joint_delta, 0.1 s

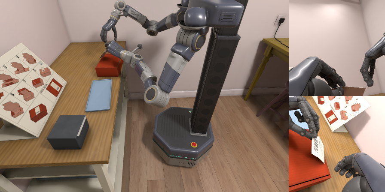R joints 31 69 -44 75 68 -88 -22, 594 -151 917, 2 2 -100, 64 77 3, 63, tips 15 8 124, 21 86 126, 4 85 126, -13 86 121, -27 89 109. L joints 44 42 -97 103 -64 -36 127, 557 -15 918, 72 -61 -34, -54 -17 -83, 0, tips 16 -41 123, 25 -51 126, 6 -51 125, -10 -43 56, -22 -42 51. Torso joints 450. Base. Camera 177 931 1310, 13 -77 -63, -99 -15 -2

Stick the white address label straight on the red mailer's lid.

R500500500500500500500499t500500500i500500500m500500500r500500500l500501500 L509485490493469504518501t502486494i497508497m500505497r500500500l501500501 B500500500
